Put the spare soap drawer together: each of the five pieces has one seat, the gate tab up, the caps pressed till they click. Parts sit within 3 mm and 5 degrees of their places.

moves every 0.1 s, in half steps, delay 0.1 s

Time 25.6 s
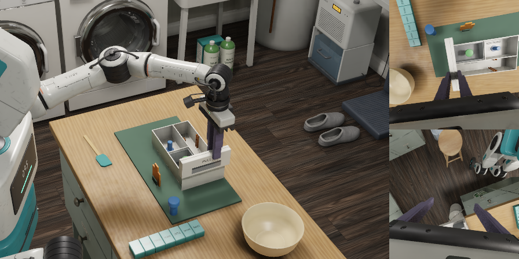C539 R458779419500600500505500600128e386733413 L529813608501600498455502589021e457754631

hold
L500500500
hold
L500502500
L500508500502500499500
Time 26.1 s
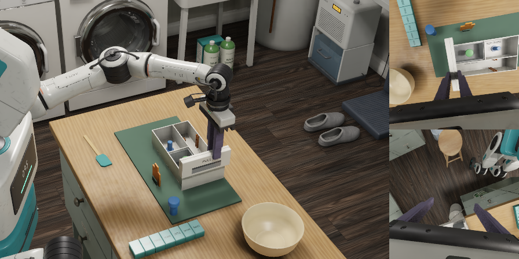C539 R458779419500600500505500600128e386733413 L529813608501600498455502589021e457754631

L500510500
L500508500
L500508500
L500508500
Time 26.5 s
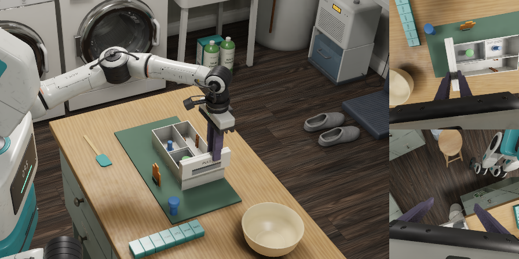C539 R458779419500600500505500600128e386733413 L529815608501600499455502589021e457755631

L500508500
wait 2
L500506497
L500504497
hold
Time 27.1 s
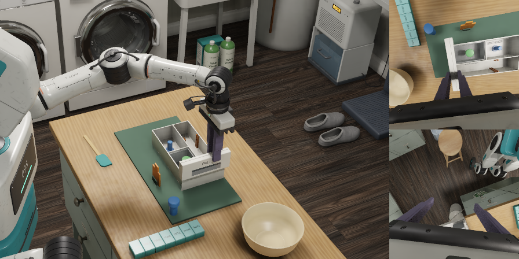C539 R458779419500600500505500600128e386733413 L529816608501600498455502589021e457755631

L502498499
hold
L500500500
L500502500
